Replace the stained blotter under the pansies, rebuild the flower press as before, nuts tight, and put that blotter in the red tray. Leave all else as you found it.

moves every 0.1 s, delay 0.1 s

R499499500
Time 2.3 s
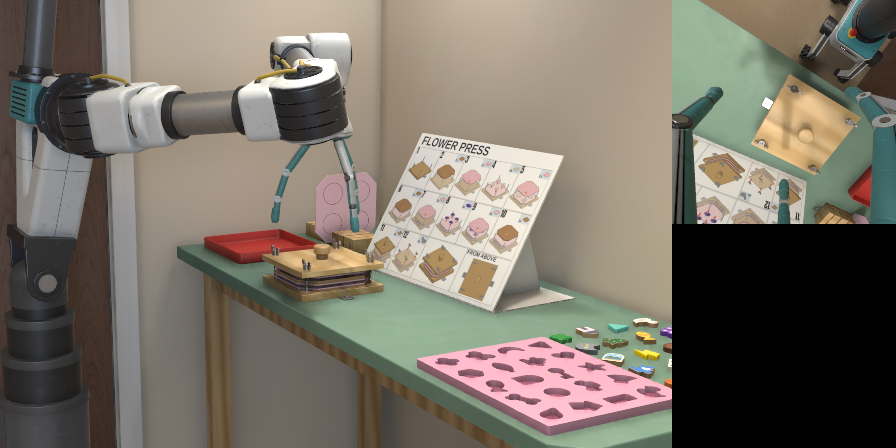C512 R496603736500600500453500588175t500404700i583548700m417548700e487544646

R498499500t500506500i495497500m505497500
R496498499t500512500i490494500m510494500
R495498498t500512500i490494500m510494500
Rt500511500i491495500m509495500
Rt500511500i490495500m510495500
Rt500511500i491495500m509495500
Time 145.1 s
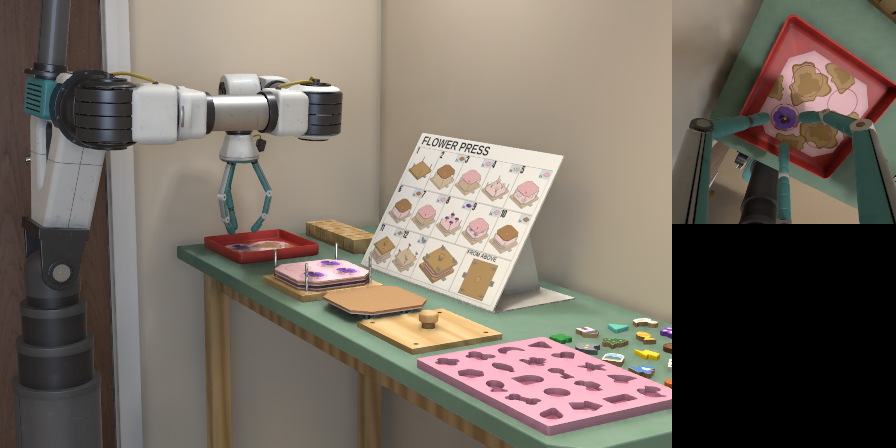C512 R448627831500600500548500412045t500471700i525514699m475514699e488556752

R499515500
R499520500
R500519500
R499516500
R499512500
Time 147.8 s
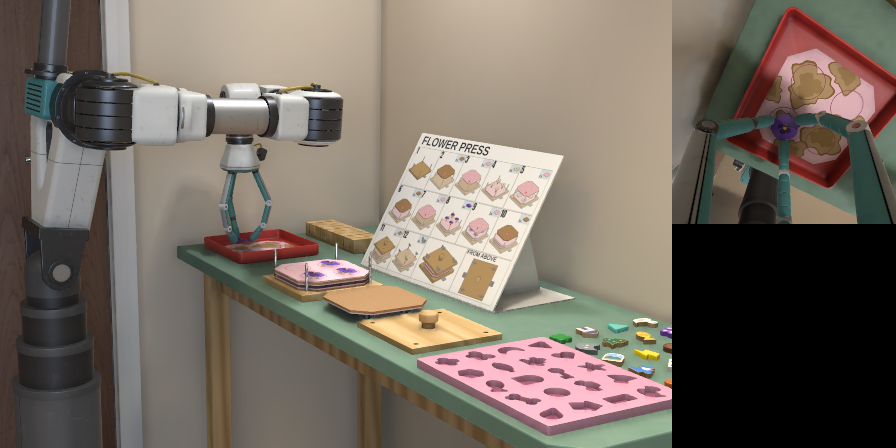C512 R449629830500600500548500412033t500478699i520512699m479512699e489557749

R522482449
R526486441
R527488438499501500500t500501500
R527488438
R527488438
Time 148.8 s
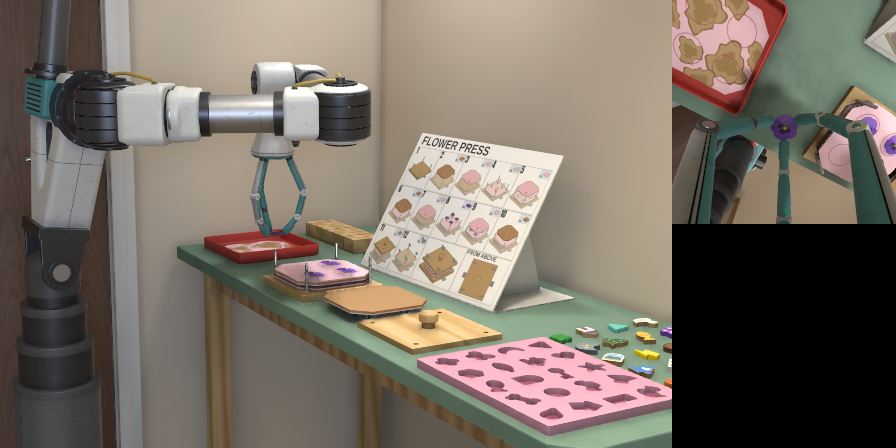C512 R469618784500600501548500412033t500478699i520512699m479512699e499552700

R526498439499501500500e484500427
R523502447e482500436
R518508458
R510519475m502500500
R504528489
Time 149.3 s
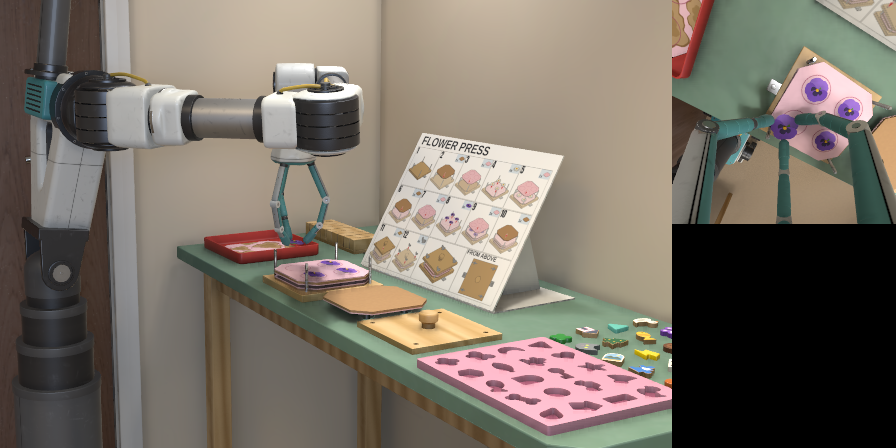C512 R480618759500600500547500412033t500478699i520512699m479512699e493552672

R500528498
R499521500i499500500m501499500
R499511501t500501500m500499500
Rt500499500i501500500m499500500
Rt500498500i501500500m499501500
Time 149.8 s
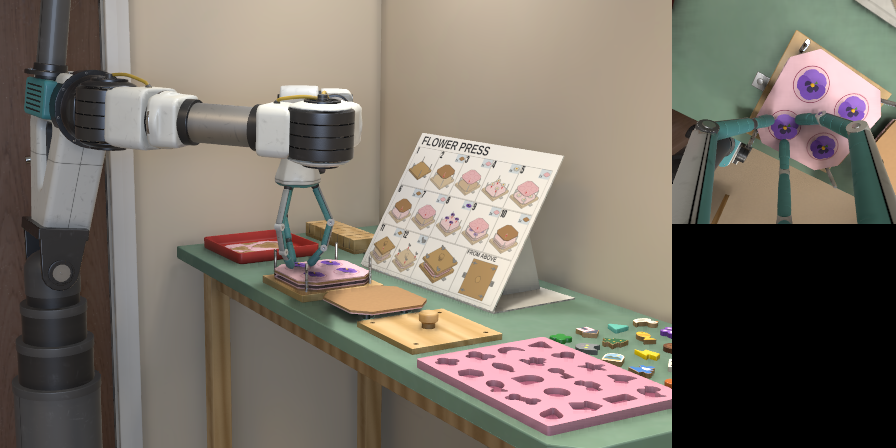C512 R481628756500600500547500412033t500478699i520512699m479512699e491556668

Rt500497500i502501500m498501500
Rt500496500i503502500m497502500
Rm497502500
Rt500498500
hold
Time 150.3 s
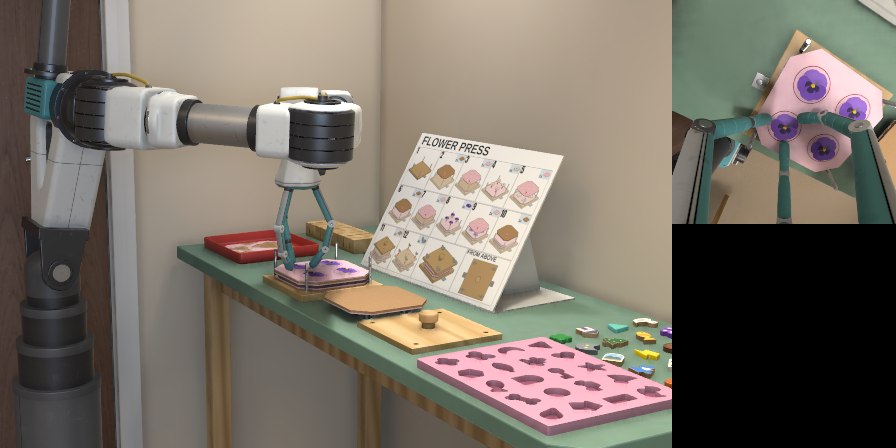C512 R481628756500600500547500412042t500473699i524514699m476514699e492557669

Rt500499500
Rt500499500m500499500
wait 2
R498488500t500496500i503502500m497502500
R499478500
R499467500
R501466498t500498500i503501500m498501500
R508473488t500493500i507504500m494504500
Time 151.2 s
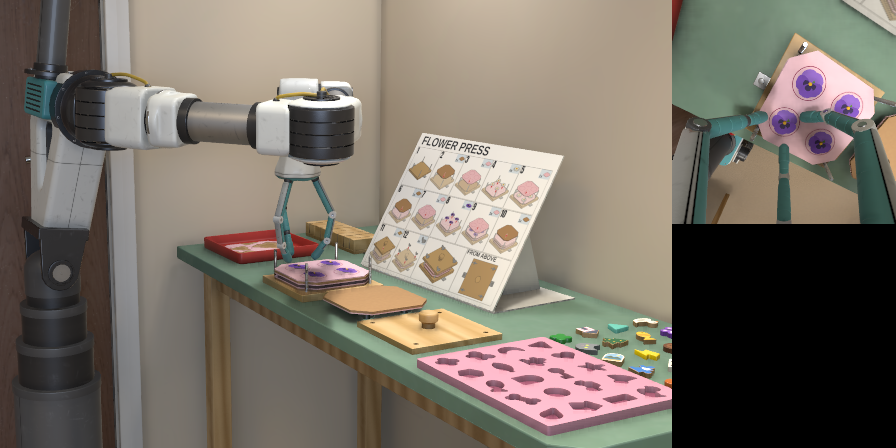C512 R482621756500600500547500412050t500468699i527516699m472516699e492553668

R517484476t500488500i511506500m489506500
R528493462t500484500i514508500m486508500
R536497453t500484500i515509500m485508500e473498451
R540499447t500484500i515509500m485509500
R541499445t500484500i515509500m485509500
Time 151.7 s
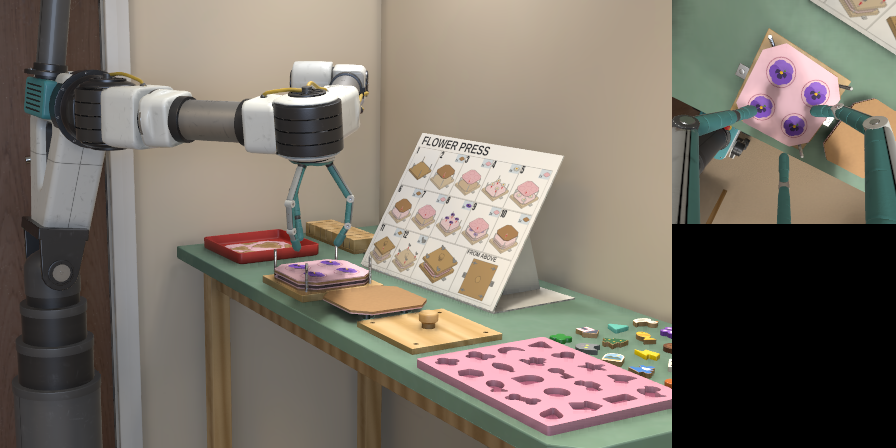C512 R492616743500600500547500412093t500447700i546526700m454526700e483552653

R541499445t500483500i515508500m485509500
R541499446t500483500i514508500m485508500
R541498447t500483500i514508500m486508500
R539500449t500484500i514509500m486508500
R532507458t500484500i515509500m486508500
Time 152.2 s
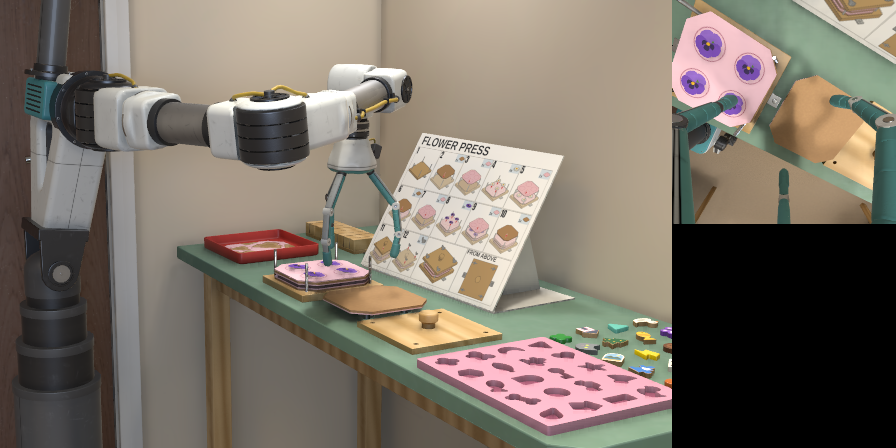C512 R508616722500600500547500412144t500421700i567539700m432539700e473553640

R522517469t500488500i511506500m489506500
R511524484t500494500
R504525493
R500517499
hold
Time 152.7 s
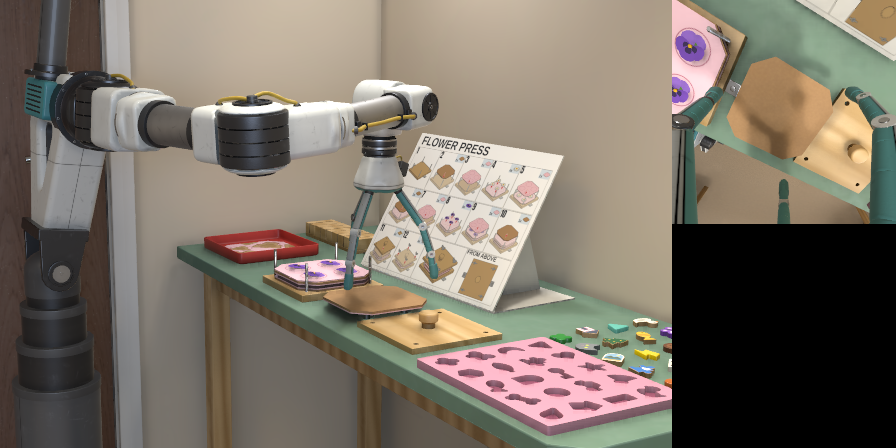C512 R517623709500600500547500412175t500403700i584548700m416548700e468554635

hold
hold
hold
hold
R499507501
R499514501
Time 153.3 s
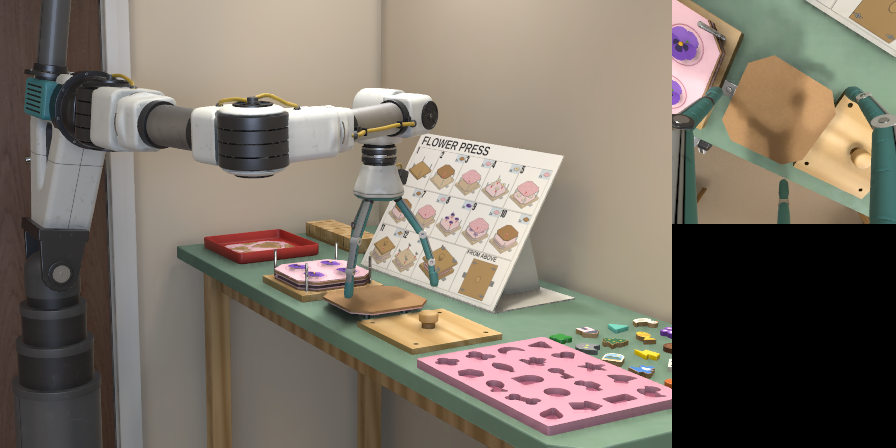C512 R517625709500600500547500412175t500404700i584548700m416548700e468555635

R498520501
R499520501
R498517501
R498513500
R499507500
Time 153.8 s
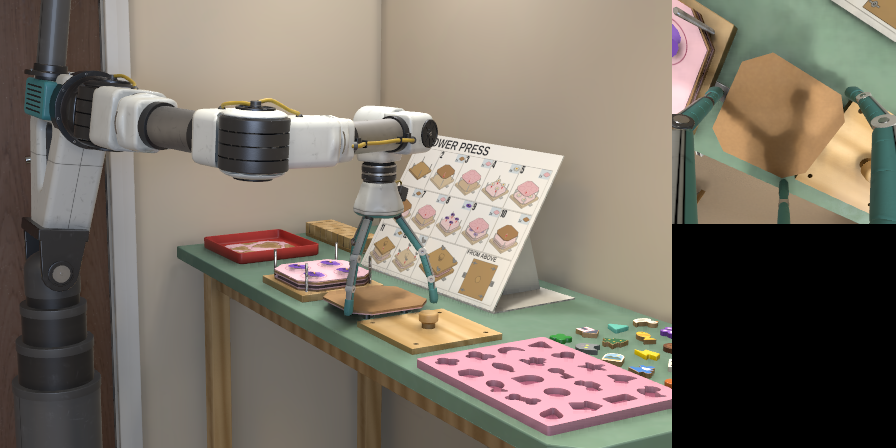C512 R517634709500600500547500412175t500403700i584548700m416548700e468556635

hold
hold
Rt500503500i497499500m503499500
Rt500508500i493496500m508496500
Rt500511500i491495500m510495500
Rt500511499i491495499m509495499
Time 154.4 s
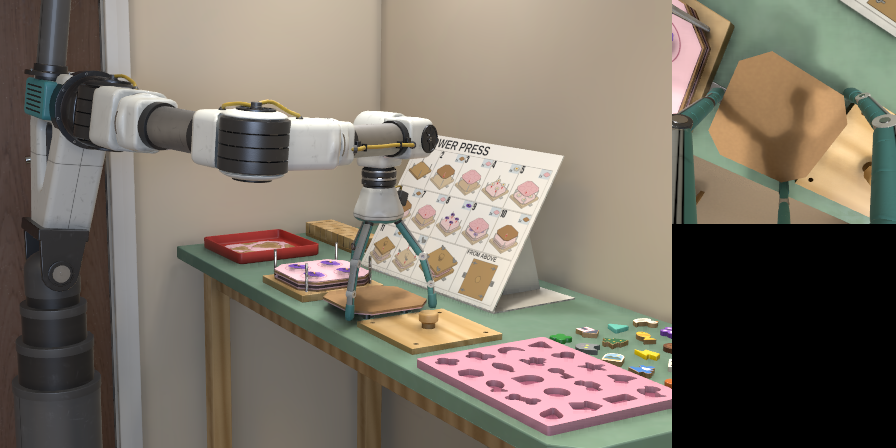C512 R517635709500600500547500412169t500409700i579546700m422546700e468556635

Rt500502501i496498502m503497502
Rt500503503i493495504m506495504
Rt500504503
Ri494496502
Ri495496502
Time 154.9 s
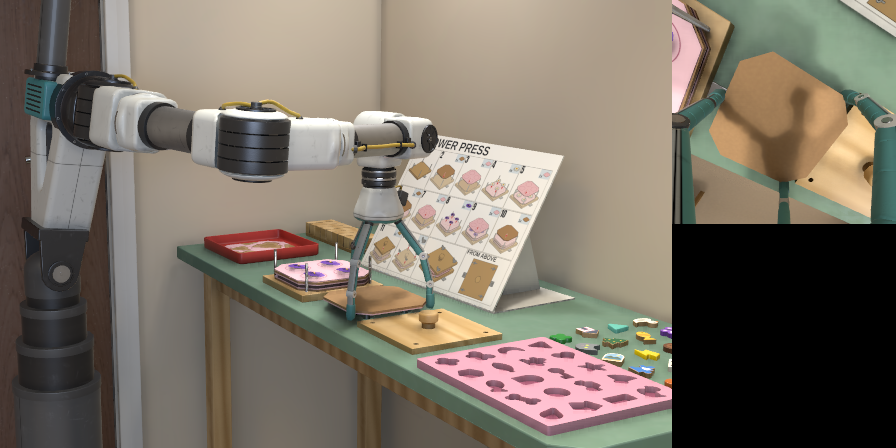C512 R517635709500600500547500412167t500409700i578545700m422545700e468556635

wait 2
R498493501
R498487501
R498480501
R499477500
R499474500
R499472501e499491498
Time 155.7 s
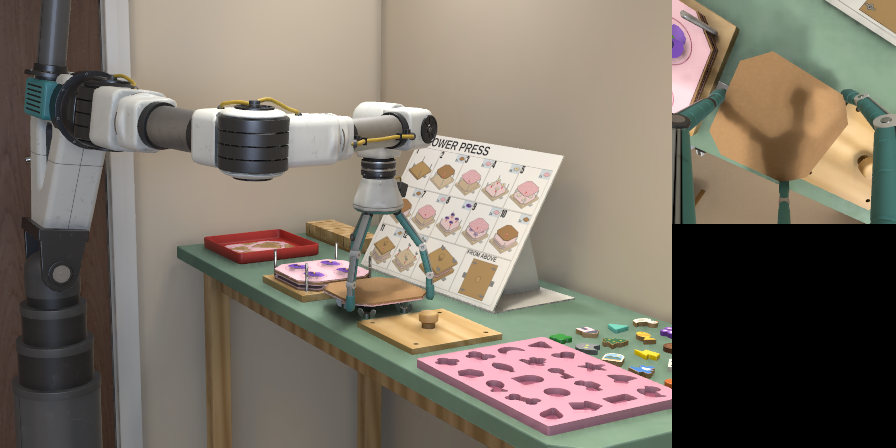C512 R517630709500600500547500412167t500409700i578545700m422545700e468556635

R497471503e501492501
R495472507
R487480520
R479488534
R472495547
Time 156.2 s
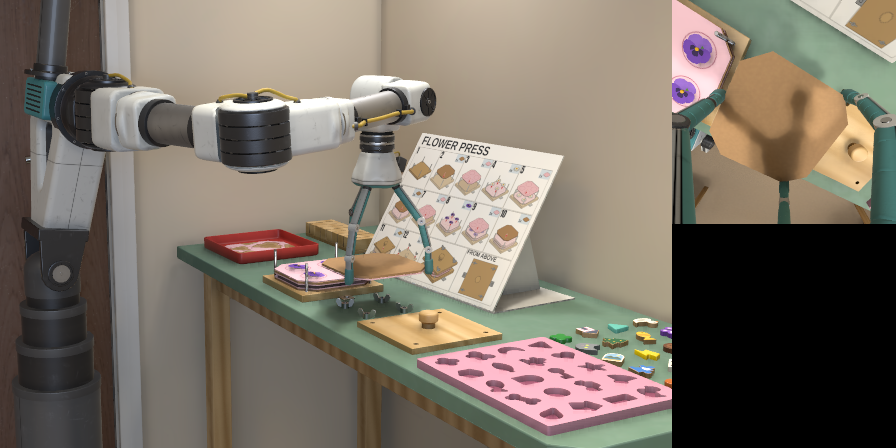C512 R515619713500600500547500412167t500409700i578545700m422545700e470553638

R468497554
R467498556
R466498557
R466499556e527499537
R468500554e526498540
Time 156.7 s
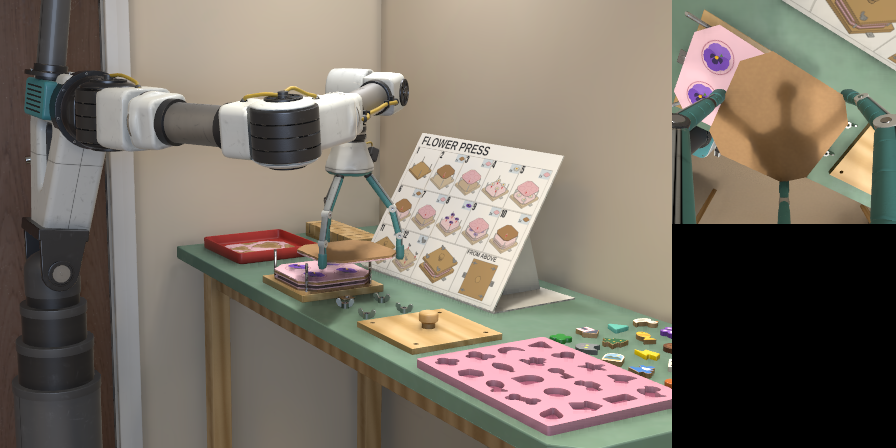C512 R503618735500600499547499412167t500409700i578545700m422545700e482553652

R474501543
R481502530
R489502516
R495501506501500500500
R498499502
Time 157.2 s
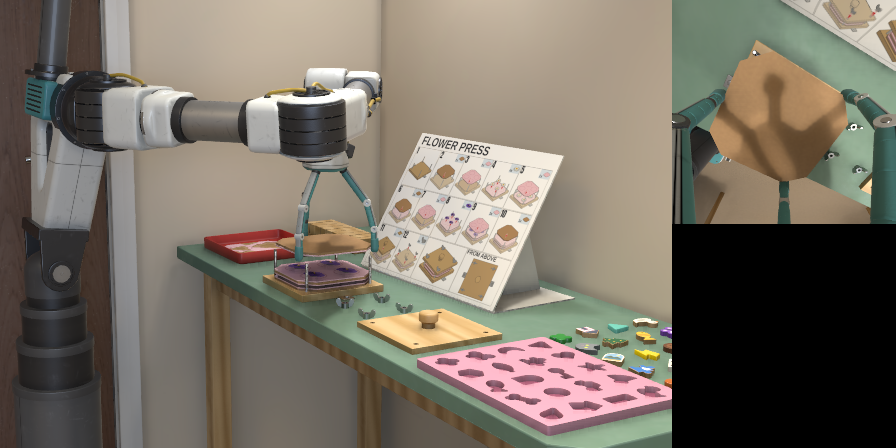C512 R494619750500600499547499412167t500409700i578545700m422545700e489553662

hold
Rm505496502
hold
R499501500
R499506500
R498511500
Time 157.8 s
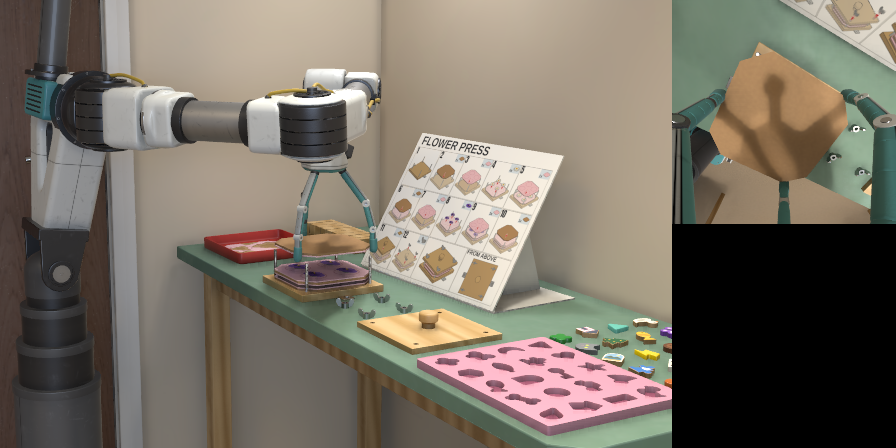C512 R494620750500600500547500412167t500409700i578545700m422545701e489553662

R498515501
R499516501
R499516500
R499514500
R499511500
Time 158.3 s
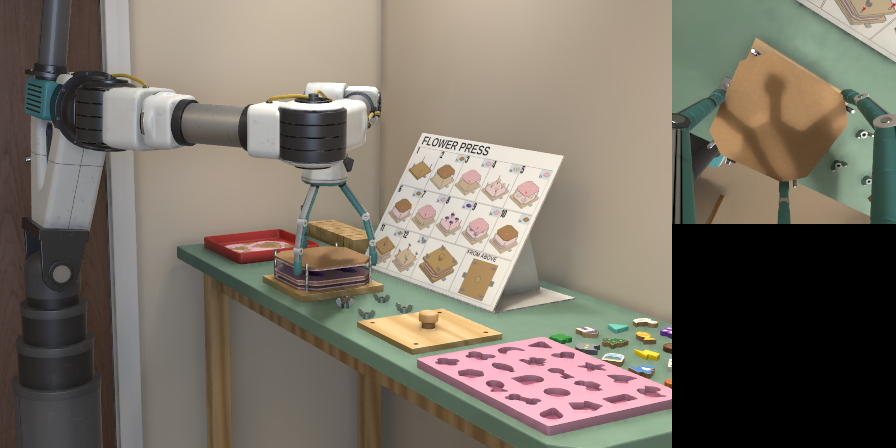C512 R494627750500600500547500412167t500409700i578545700m422545701e488556662

R498508501t500503501i497498501m503498501
Rt500499500i500500501m500500501
Ri501500500m499500500
Rt500498500i501501500m499500500
R499499500t500498500i502501500m498501500
Rt500497500i502501500
hold
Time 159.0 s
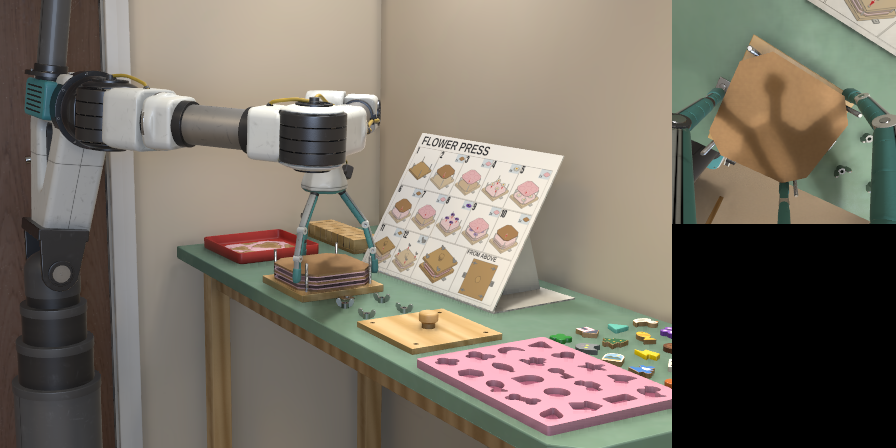C512 R494629750500600500547500412174t500406700i581547700m419547700e488557662

Rt500498500i501501500m499500500
Ri502501499m499501499
Rm498501499
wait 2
R499489501
R499480501
R499470501
R499468498t500503500i497498500m502499500
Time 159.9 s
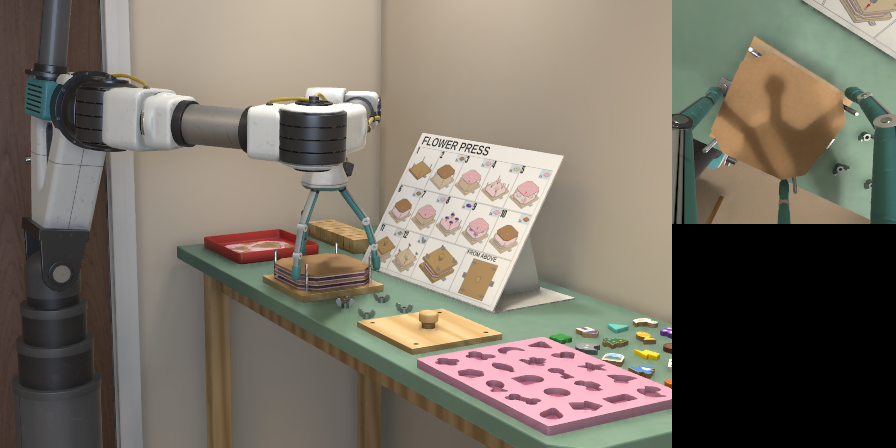C512 R494627750500600500547500412175t500404700i583548699m417548700e488556662

R503473491t500508500i492496500m507496500
R509481481t500512500i490494500m510494500
R519490466t500512500i490494500m510494500e482496470
R527495453t500511500i490494500m509494500e474496459
R532498444t500511500i490494500m509495500
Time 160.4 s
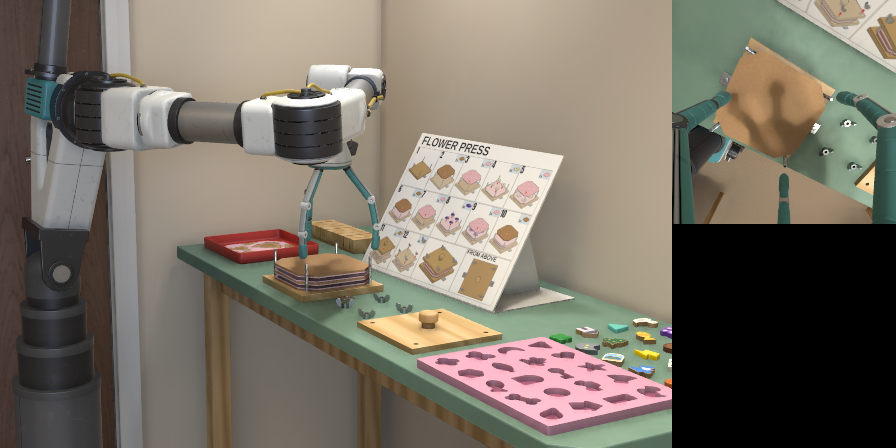C512 R497617745500600500547500412153t500417700i571541700m428542700e486553657

R534499440t500511500i490494500m510495500
R534499439t500511500i490494500m510495500
R534499440t500511500i490494500m510494500
R534498440t500511500i490494500m509494500
R534498440t500511500i490494500m510494500
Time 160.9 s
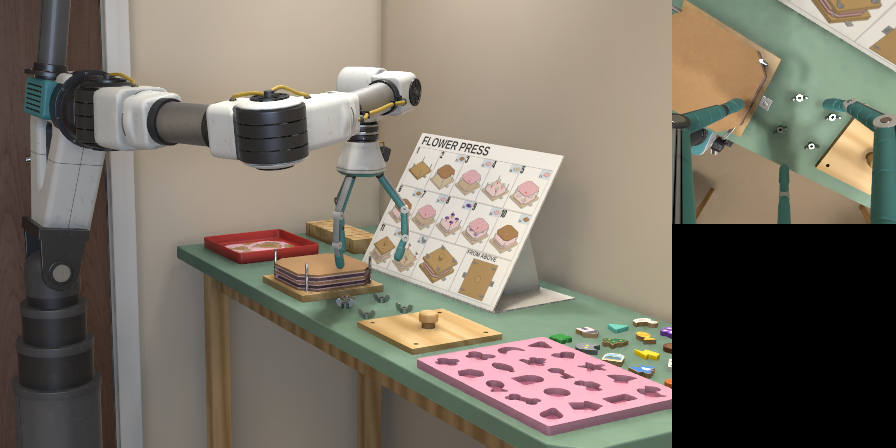C512 R513617718500600501547501412112t500438700i553531700m445532700e470553638

R534499440t500511500i490494500m510494500
R534499440t500512500i490494500m510494500
R534498440t500512500i490494500m510494500
R534499441t500512500i490494500m510494500
R530504446t500512500i489494500m511494500
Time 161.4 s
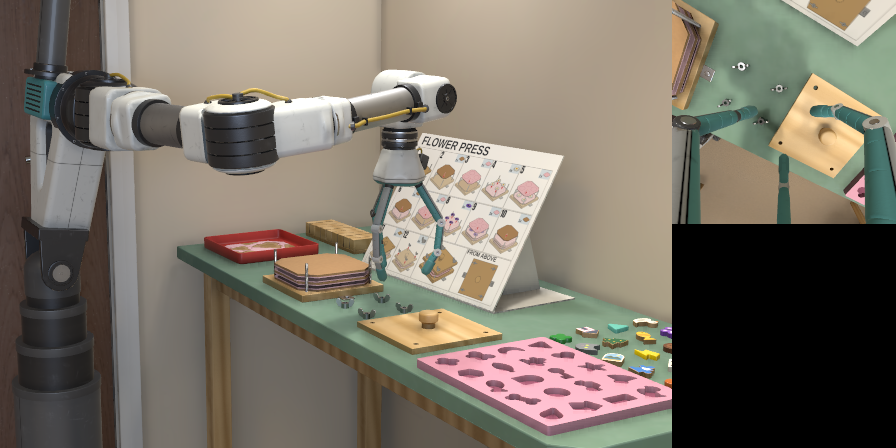C512 R528617692500600501547501412074t500457700i537521700m461522700e462553630

R525511455t500505500i495498500m510494500
R516518471t500505500i495498500m505497500
R508521485t500504499i496498499m503498499
R502516496t500512498i486492497m512493497
Rt500503499i497498499m504498499
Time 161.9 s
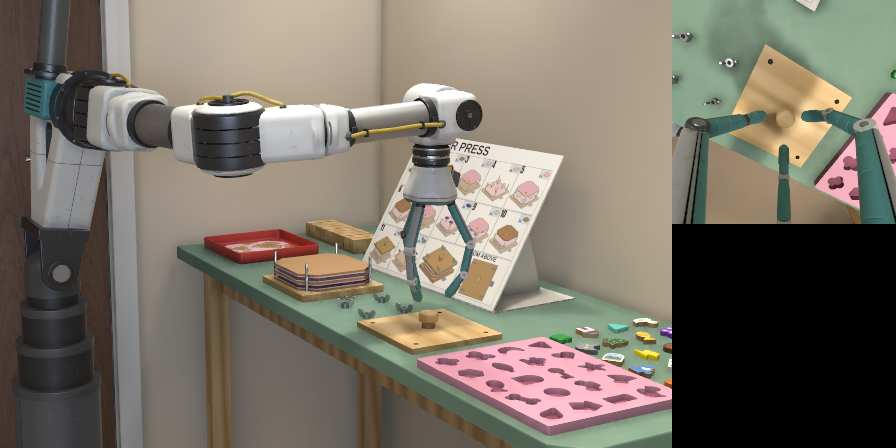C512 R536622677500600501547501412052t500468700i528516699m472516700e460553629

Rt500497501i503501501m498501501
R498499500
hold
Rm499501500
R498504501
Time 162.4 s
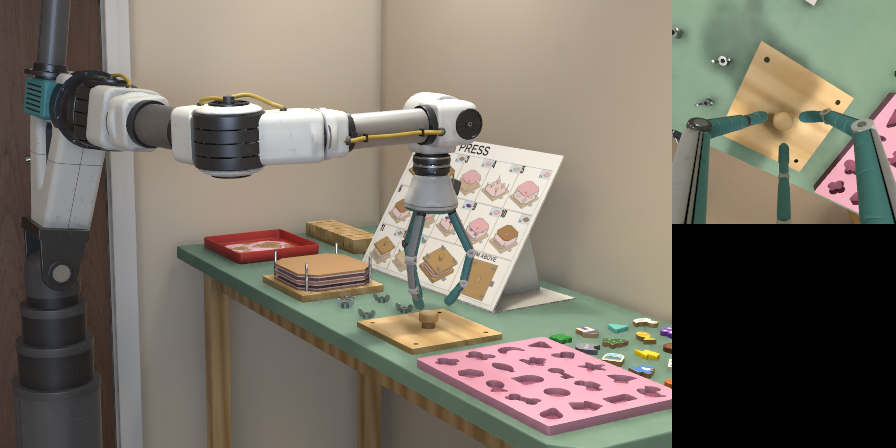C512 R536625676500600500547500412049t500468700i526515699m473515700e460554629

R499514501
R499522501t500503499i497499499m503498499
R499523501t500509498i490494498m511494498
R499517501t500502500i498499500m502499500
Rt500508499i491495498m509495498
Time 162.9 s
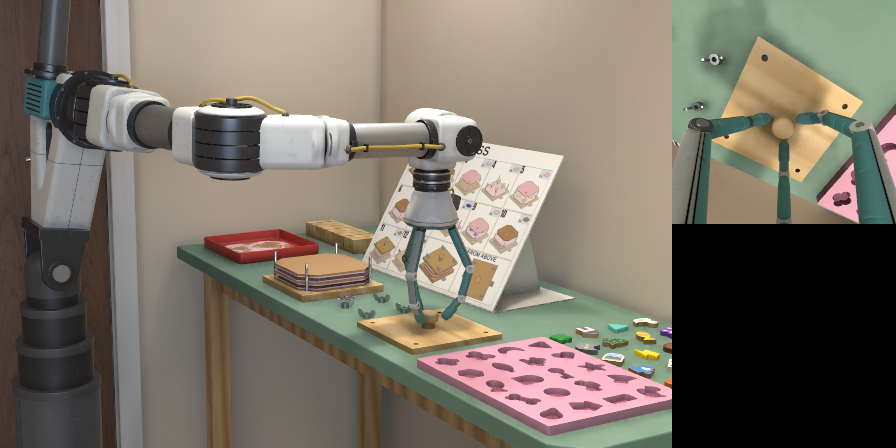C512 R536633676500600500547500412035t500475698i520512698m480512698e460555629

R499502501t500497501i505503501m495503501
hold
Rt500502501i499499502m497502502
Rt500504501i497498501m499500501
Rt500505500i496498500m499500500
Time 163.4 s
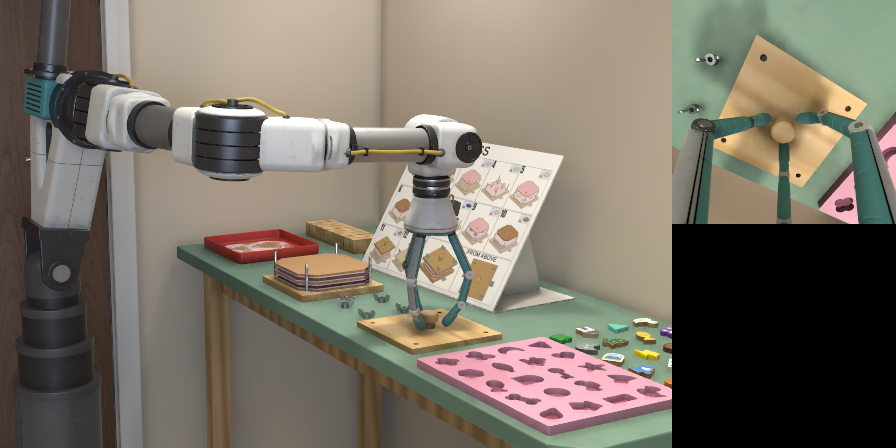C512 R536634677500600500547500412038t500476700i521512700m477514700e460555629

Rt500506500i495497500
Rt500506500
Rt500500499i496497500
Rt500505498i494496497m507496498
Rt500512496i486492494m515491496
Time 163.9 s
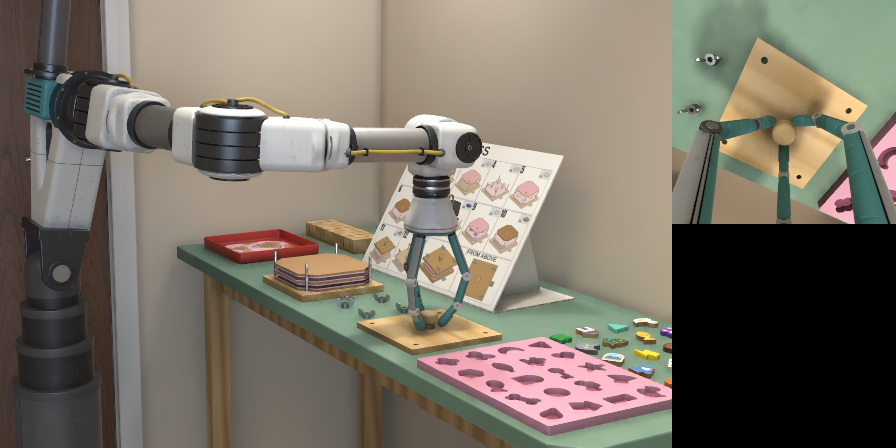C512 R537634677500600500547500412031t500480699i516509700m475514699e460555629

Rt500513496i486492494m516491495
Rt500514495i484490493m517490494
Rt500514495i483490493m519489493
Rt500514495i481489492m520488493
hold
Rt500514495
hold
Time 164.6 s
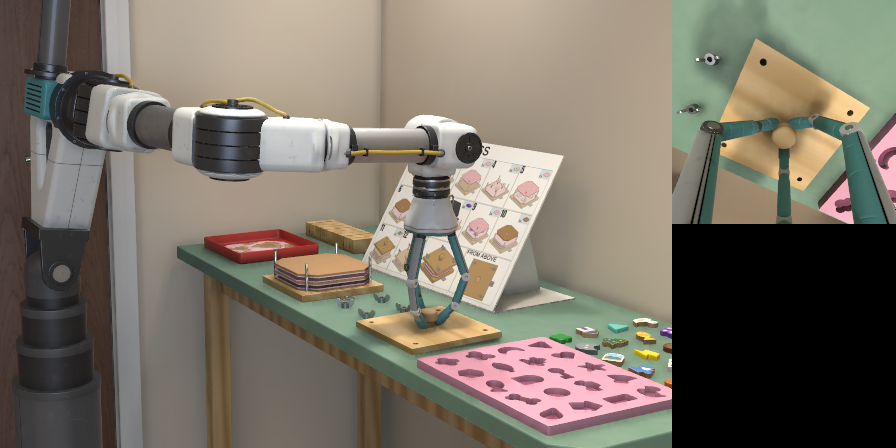C512 R536634677500600500547500412020t500486697i511507697m481511698e460555629

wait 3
R498497501
hold
Ri482490493m520488492
hold
hold
R498487500
R498476501
R499464501
R498458502
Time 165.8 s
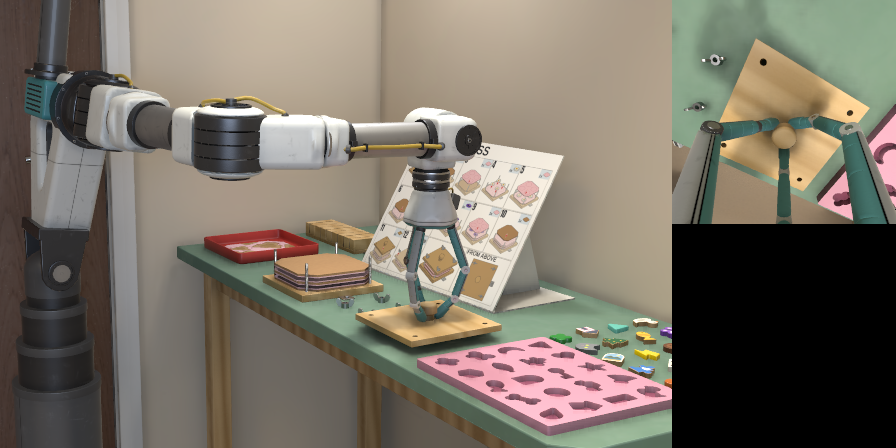C512 R536628677500600500547500412020t500486697i511507697m481511698e460554629

R496458505t500517494i479489491m524486490
R492462511t500519492i476487489m527484488
R483473526t500522491i472486487m530482486
R475485541
R468493553t500521492m530482487e511498507
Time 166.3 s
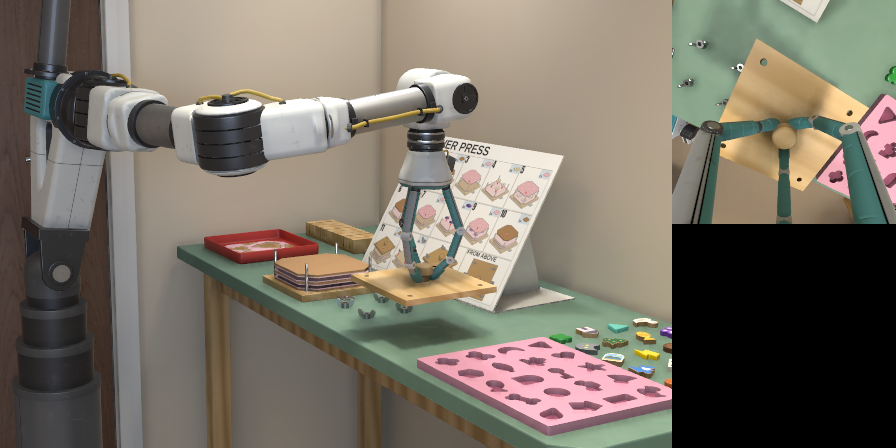C512 R533615682500600500547500412019t500487697i511507697m481511697e461553629

R465497559i473486488e513498510
R463497560e515498513
R462498561e519500517
R463498560e520500518
R463499561e523500522
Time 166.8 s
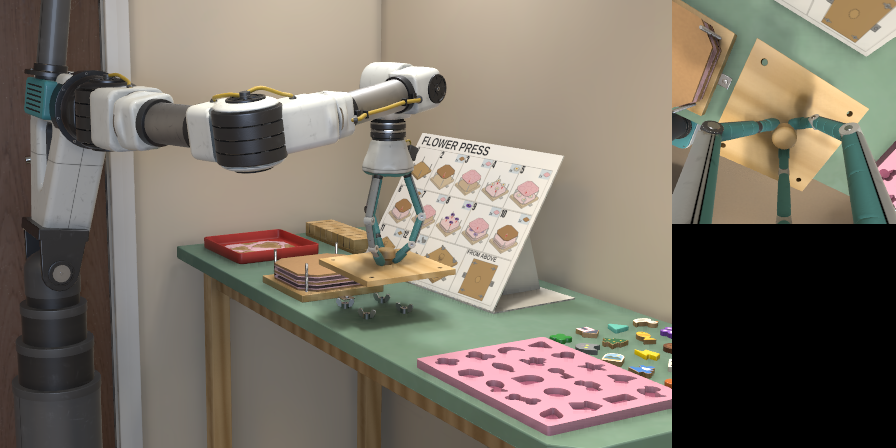C512 R519614706501600500547499412018t500487697i511507697m481511698e466552634

R463498561e526500527
R463498561e528498532
R463498560
R463498560
R464498558
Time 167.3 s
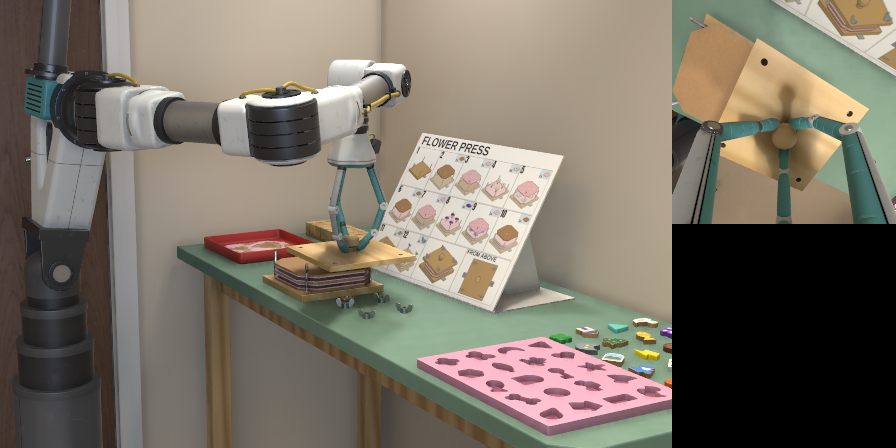C512 R505614732500600500547499412018t500487697i511507697m481511698e478552646

R466499555i474486488m531483486
R473500543
R480502530
R489501516
hold
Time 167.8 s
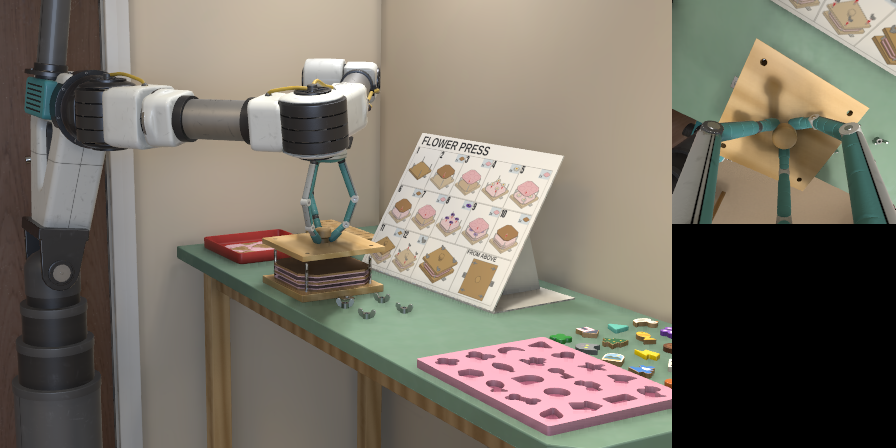C512 R493615751500600500547500412018t500487697i511507697m482511697e489552663

R498499502
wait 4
R499499500
Ri474487489
hold
hold
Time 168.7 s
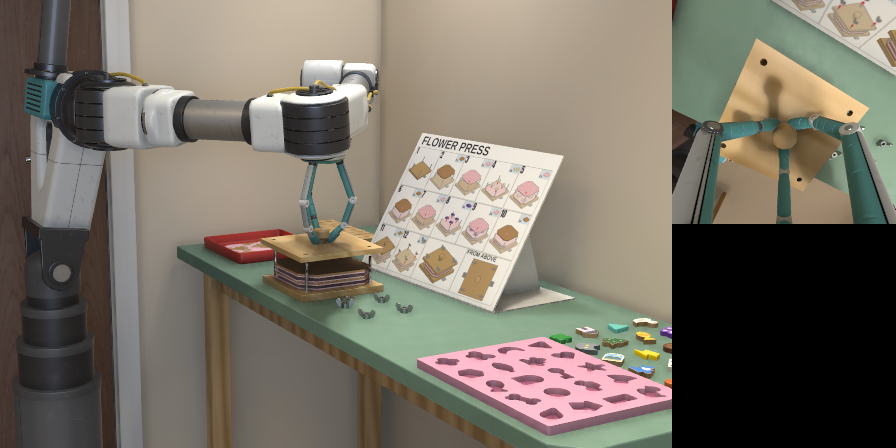C512 R493616752500600500547500412018t500487697i511507697m482511697e490552664

hold
R499500502
R500502503
R501503504
R501504504
R499504502
R498505501t500520492i474488489m532483485
